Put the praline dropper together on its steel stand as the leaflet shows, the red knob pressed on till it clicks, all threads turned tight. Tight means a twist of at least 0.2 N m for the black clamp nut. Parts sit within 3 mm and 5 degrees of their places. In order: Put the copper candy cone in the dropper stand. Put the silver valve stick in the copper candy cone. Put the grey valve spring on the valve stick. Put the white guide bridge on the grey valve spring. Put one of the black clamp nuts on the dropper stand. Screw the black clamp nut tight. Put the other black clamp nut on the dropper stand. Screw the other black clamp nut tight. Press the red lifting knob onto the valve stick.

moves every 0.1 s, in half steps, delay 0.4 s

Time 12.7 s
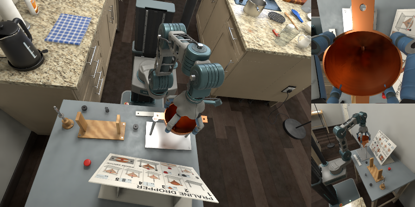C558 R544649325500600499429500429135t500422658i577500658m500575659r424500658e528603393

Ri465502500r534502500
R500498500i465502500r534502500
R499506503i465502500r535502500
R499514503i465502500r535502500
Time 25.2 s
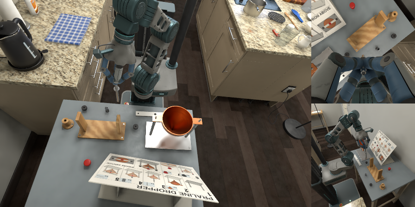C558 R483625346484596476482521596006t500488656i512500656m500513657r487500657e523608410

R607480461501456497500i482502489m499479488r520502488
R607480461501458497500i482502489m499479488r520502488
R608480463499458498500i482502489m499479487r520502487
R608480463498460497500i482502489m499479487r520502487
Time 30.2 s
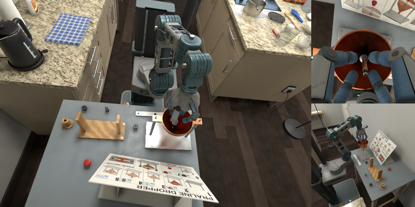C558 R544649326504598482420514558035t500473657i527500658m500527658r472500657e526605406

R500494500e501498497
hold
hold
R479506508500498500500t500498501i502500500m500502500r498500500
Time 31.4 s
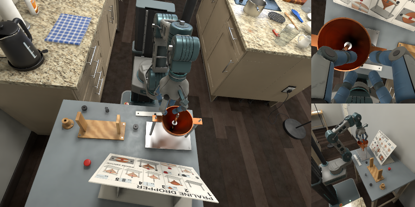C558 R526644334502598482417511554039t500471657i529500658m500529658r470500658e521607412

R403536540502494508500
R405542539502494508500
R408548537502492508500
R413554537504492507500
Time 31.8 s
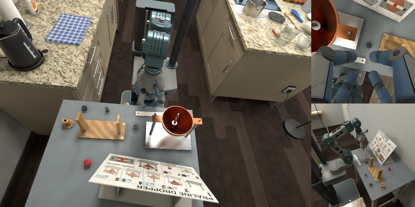C558 R504650343498598482413507549040t500471657i529500658m500529658r470500658e516612421

R414562536504494507500
R420568533505494509500e549506481
R425572530505494509500e558500464
R434572526505494509500
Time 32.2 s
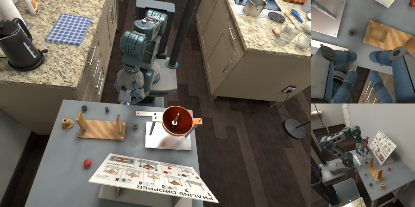C558 R484660350494598483410502544040t500471657i529500658m500529658r470500658e513615427

R442568524504494507500
R458554520
R473536513502498503500
R487518505
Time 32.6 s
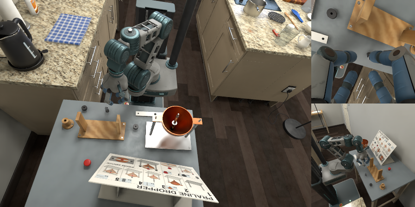C558 R468676357490599486408496539040t500471657i529500658m500529658r470500658e520615422

hold
hold
hold
R500500500
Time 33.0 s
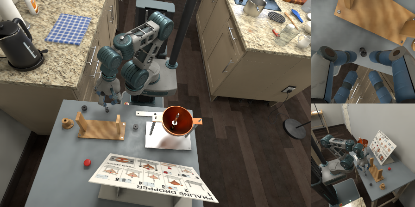C558 R462684360488599488407494537040t500471657i529500658m500529658r470500658e519614420

R499502498
R494516497505506493500
R490530494509510488500
R484544493513514486500
R487552494514514485500
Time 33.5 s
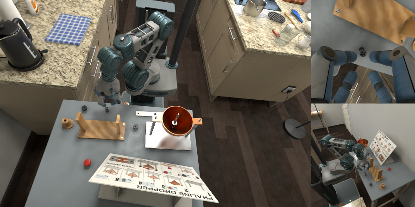C558 R462684360488598488407493537040t500471657i529500658m500529658r470500658e519614420

R490556494510510490500
R494554497506506494500
R498544501
R500534500
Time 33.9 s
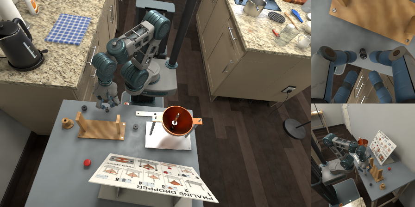C558 R460692359496600496410498544040t500471657i529500658m500529658r470500658e509607410

R500518500
hold
R500500500
hold
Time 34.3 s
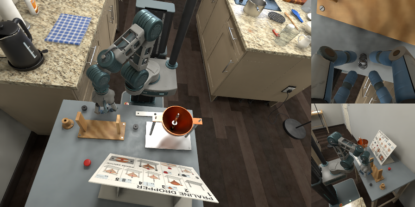C558 R459702358501600501412500548040t500471657i529500658m500529658r470500658e503604403

Rt500505500i495500500m500494500r506500500
hold
Rt500505500i495500500m500494500r506500500
Rt500505500i495500500m500494500r506500500
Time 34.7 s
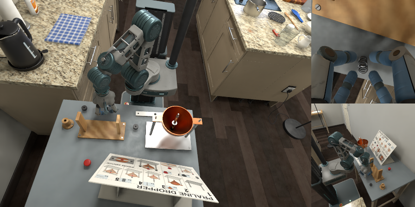C558 R459704358500600500412500548040t500471657i529500658m500529658r470500658e503604403

Rt500505500i495500500m500494500r506500500
Rt500505500i495500500m500494500r506500500
Rt500505500i495500500m500494500r506500500
Rt500505500i495500500m500494500r506500500
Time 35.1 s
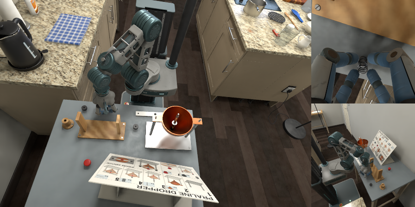C558 R459704358500600500412500548027t500477657i524500658m500523658r477500658e503604403

Rt500501500i495500500m500499499r506500499
Rt500503498i496500498m500495497r505500497
Rt500506496i491500495m500489494r510500494
Rt500510495i485500492m500483492r515500491
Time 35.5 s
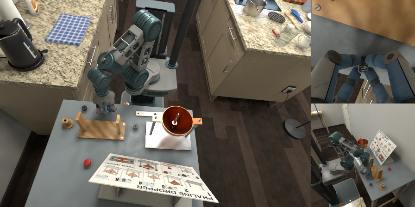C558 R459704358500600500412500548016t500482658i519500658m500517659r483500659e503604403

R500496500t500510495i484500491m500483491r516500491
R502478499i485500492
R506456499500498500500
R523438491500490500500m500484492
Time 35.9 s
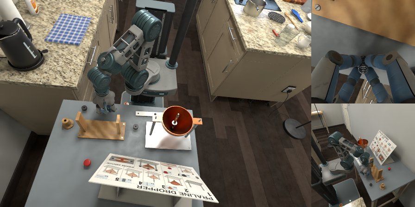C558 R459704358500600500412500548014t500483657i517500658m500516658r484500658e503604403

R544428484500482500500
R562422476500474500500
R572420472502470499500e521514532
R576420472502468499500e511510526
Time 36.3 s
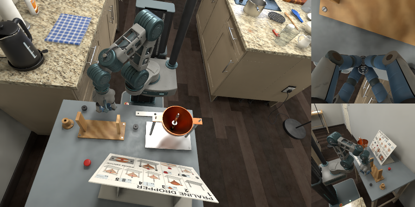C558 R461695358500600500411500545014t500483657i517500657m500516658r484500657e507606407

R576420472501468497500e507504517
R578420471501468497500
R579422468502468499500
R582426466502468499500
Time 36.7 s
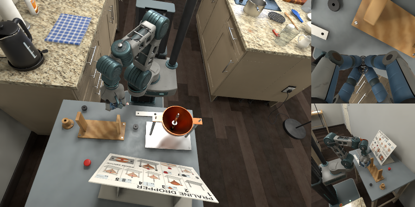C558 R475678352499600500403499526014t500483657i517500657m500516658r484500657e513609414

R585430467502466499500
R589436467502468499500
R593438465499468498500
R596444463499468498500
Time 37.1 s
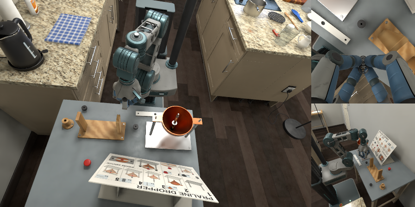C558 R492661346500600500400500502014t500483657i517500657m500516658r484500657e514608414

R599450463502468499500
R602458461502468499500
R604462460499468498500
R598466462499470498500
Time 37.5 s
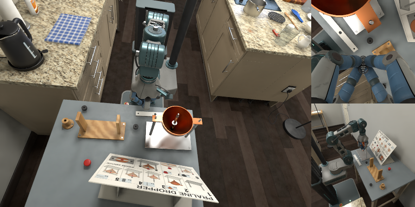C558 R511648339500600499402499479014t500483657i517500657m500516658r484500657e514606408

R589472467501472497500
R567488475502480499500
R542500485500488500500
R518504492499494498500
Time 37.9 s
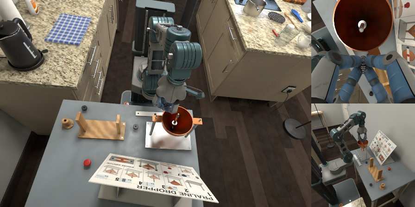C558 R532639332499600500410499457014t500483657i517500657m500516658r484500657e519603396

R505502497
hold
hold
R500510500
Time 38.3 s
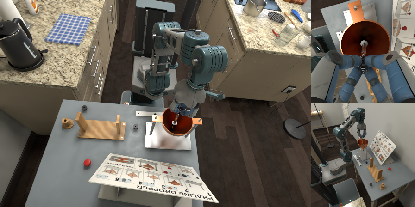C558 R543638328500600500415500448014t500483657i517500657m500516658r484500657e523603390

R500522500
R500526500
R500524500
R502530499
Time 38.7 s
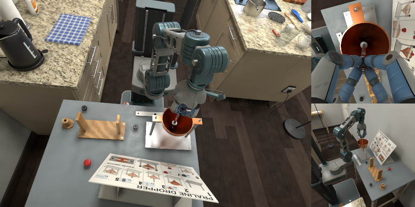C558 R543639328500600500415500448014t500483657i517500657m500516658r484500657e523603391

R502536499
R502544499
R502550499
R502550499
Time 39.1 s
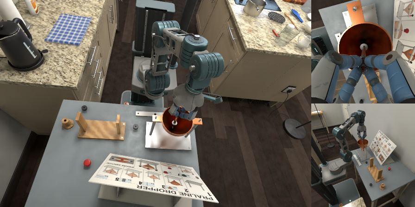C558 R543645328500600500415500448014t500483657i517500657m500516658r484500657e522603393

R502544499
R502536499
R502526499
R500514500
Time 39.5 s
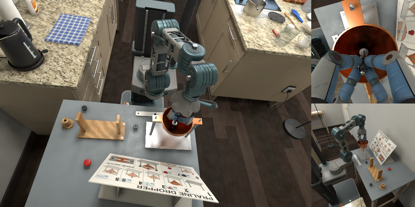C558 R543655327500600500415500448014t500483657i517500657m500516658r484500657e521603395

Re493502500
Re492502498
Re494502497
Re494502497
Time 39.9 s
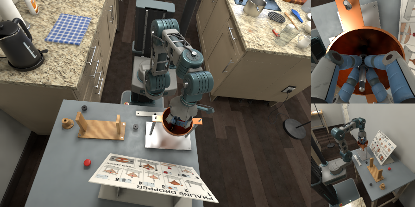C558 R544661327500600500415500448014t500483657i517500657m500516658r484500657e521603395

Re494502497
Rt500506498i488500494m500488494r511500495
Rt500502499i496500498m500496498r504500498
Rt500499500i501500500m500501500r499500500
Rt500497500i503500500m500503500r497500500
Rt500495500i505500500m500505500r495500500
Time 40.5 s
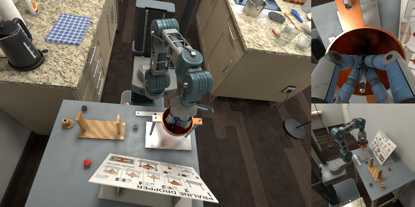C558 R543661327500600500415500448014t500483657i517500657m500516658r484500657e521603396

Rt500488500i511500500m500513499r488500499
Rt500492500i509500500m500511499r490500499
Ri506500500m500507500r493500500
hold
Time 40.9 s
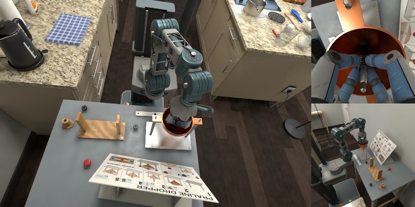C558 R543661327500600500415500448020t500480657i520500657m500519658r481500658e521603396

hold
R500496500
R500476500
R500452500
R500432500
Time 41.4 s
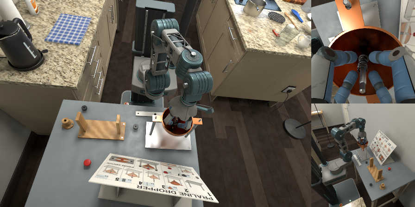C558 R543661327500600500415500448038t500472657i529500657m500529658r471500658e521603396

R500424500
R500434500
R500452500
R500474500
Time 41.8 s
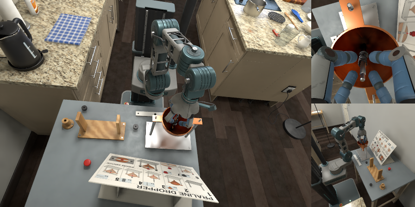C558 R543652327500600500415500448038t500472657i529500657m500529658r471500658e522603394

R500492500
hold
hold
hold
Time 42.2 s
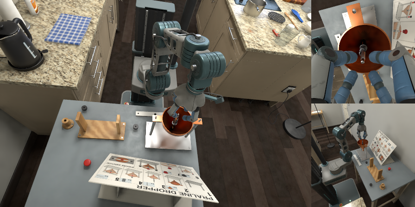C558 R543641327500600500415500448038t500472657i529500657m500529658r471500658e523603391

R498500501
R497500502497498499500e486500508
R494498506495496499500e476500514
R490498510491496496500e467502519
R489498513490496494500e459504526
R486498515488494495500e452504528
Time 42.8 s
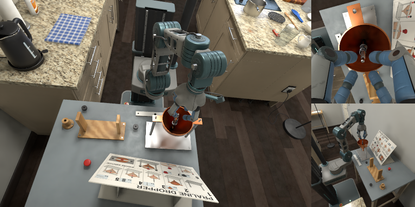C558 R543641327500600500415500448038t500472657i529500657m500529658r471500658e522603391

R482498520487492494500e443506533
R480498525486492492500e433508539
R479498531486492492500e425510541
R476498535485490490500e419512544
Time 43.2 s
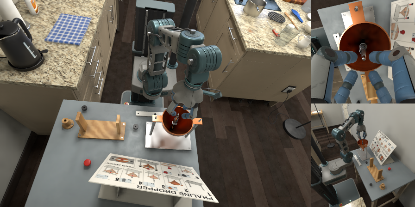C558 R542641329503600493416499445038t500472657i529500657m500529658r471500658e514604397

R475500537484490488500e414516547
R476502542486490487500e411518547
R476502546486490487500e410518545
R477502548489490488500
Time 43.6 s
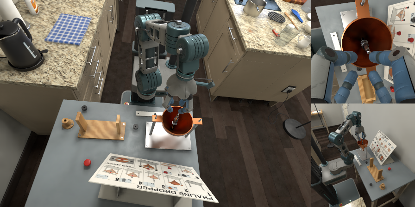C558 R537640335508598483420496440038t500472657i529500657m500529658r471500658e499606406

R477502548489492488500
R482504545490492487500e422522536
R485504541491492489500e426516531
R484504540492492491500
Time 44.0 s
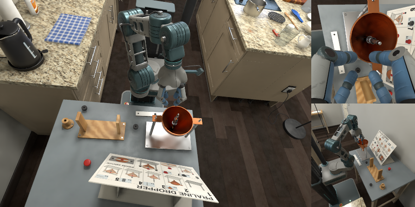C558 R532641343518594473424496435038t500472657i529500657m500529658r471500658e481610416

R490502534495494491500e449512523
R494502526497494495500e460506514
R495502519498496497500e477506511
R500500512e485506506
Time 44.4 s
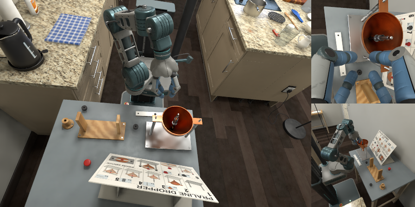C558 R528641352528590467428497431038t500472657i529500657m500529658r471500658e467615424

hold
hold
R500500500500500500500
hold
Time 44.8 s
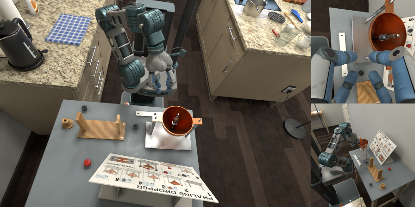C558 R526642357532588465430497429038t500472657i529500657m500529658r471500658e461617427

R502506499t500492500i507500500m500507500r493500500e502512496
R500524500505500504500t500488500i512500500m500512500r488500500
R502546499509500508500
R501572497514500513500
